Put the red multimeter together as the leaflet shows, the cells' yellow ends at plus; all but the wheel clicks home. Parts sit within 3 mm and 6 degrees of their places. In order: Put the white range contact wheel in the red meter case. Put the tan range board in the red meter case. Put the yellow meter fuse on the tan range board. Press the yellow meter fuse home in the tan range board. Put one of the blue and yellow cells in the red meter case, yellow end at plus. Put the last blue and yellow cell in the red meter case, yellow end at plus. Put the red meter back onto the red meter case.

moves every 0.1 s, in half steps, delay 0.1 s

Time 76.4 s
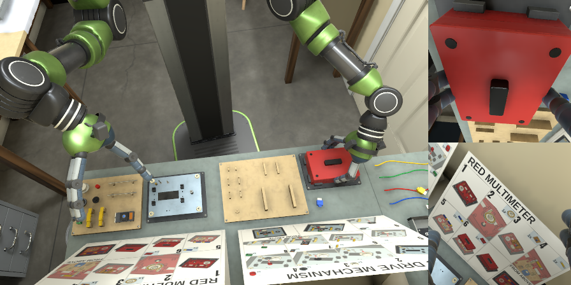C562 R441623291529560426439452437126t500425646i512574647m488574647e419612401 L572703334463593498506501400089t500552645i512446646m488446646e539610408

L500512504
L500504504t500468497i500529499m500529499
L500498504
L500492504
L500490502
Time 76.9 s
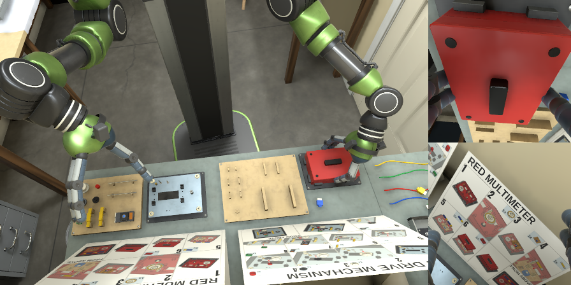C562 R441623291529561426439452437126t500425646i512574647m488574647e419612401 L572702334463593499506501400089t500552645i512445646m488446646e539611408

hold
Lt500466496i500529498m500530498
L500492502
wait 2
Lt500482500i500515501m500515501
Lt500501500i500501500m500500501
Lt500501500i500499500m500499500
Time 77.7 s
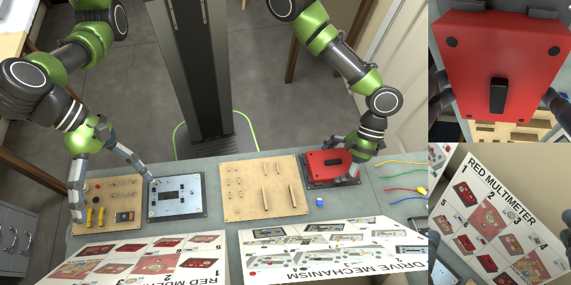C562 R442623291529561426439452437126t500425646i512574647m488574647e419612401 L572702334463593499506501400090t500552645i512445646m488446646e538611409

Lt500502500i500498500m500498500
Lt500503500i500497500m500497500
Lt500508500i500494500m500494500
Li500496500m500496500
Lt500504500i500499500m500499500
